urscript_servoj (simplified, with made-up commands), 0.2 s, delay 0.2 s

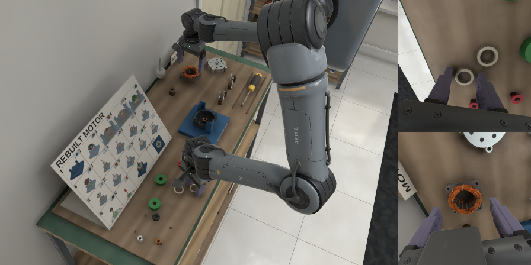R joints 4 -3 -8 82 28 -86 76, 445 -209 95, 0 0 -100, -100 9 0, 87. L joints -32 19 -7 103 -29 -65 -70, 193 261 28, 0 0 -100, 92 -39 0, 43. Torso joints 650. Base. Camera -37 849 1087, 23 -59 -78, -90 -44 6
right: servoj([0.0723, -0.0439, -0.1455, 1.4315, 0.4861, -1.5049, 1.3277])
right: rq_move(20)
left: servoj([-0.5672, 0.3317, -0.1248, 1.7956, -0.4995, -1.1282, -1.2213])
left: rq_move(140)
set_torso([0.650])
set_base([0.000, 0.000, 0.0000])

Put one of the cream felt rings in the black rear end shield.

left: servoj([-0.5656, 0.3373, -0.1338, 1.7882, -0.4879, -1.1185, -1.2231])
left: rq_move(183)
set_base([0.000, 0.000, -0.0002])
